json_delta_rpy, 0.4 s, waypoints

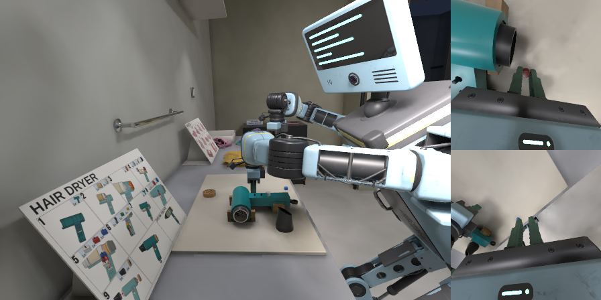R 431 -269 181, 0 0 -100, -40 -92 0, 13. L 525 -99 26, 2 0 -100, 13 -99 0, 15. Base. Camera 441 748 424, 21 -95 -23, -98 -21 -5

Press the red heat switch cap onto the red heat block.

{"right": {"position": {"x": 0.0, "y": 0.2, "z": 0.0}, "rotation": {"roll": -0.1, "pitch": 0.1, "yaw": 0.1}}, "left": {"position": {"x": -3.8, "y": 8.6, "z": 56.1}, "grip": 0.07}}
